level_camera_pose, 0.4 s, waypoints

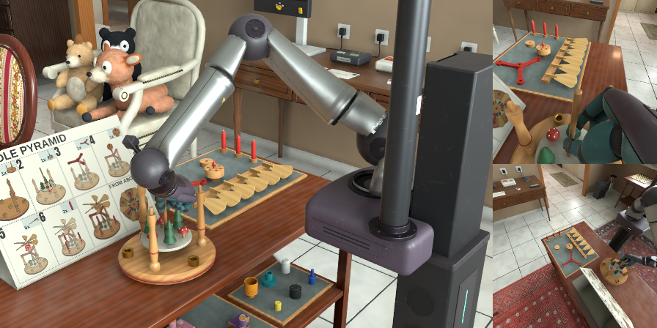R -183 650 1231, -35 86 37, 72 -1 69, 0, tips 15 38 125, 16 56 126, 7 44 65, -10 41 58, -22 41 53. Base. Camera 790, 0 40 92, 100 -1 0
R454662558465586537572499569000t500500500i500500500m500500500r500500500l500500500 B500500500

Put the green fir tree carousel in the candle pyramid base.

R454665558465586537572499569000t501507498i501493497
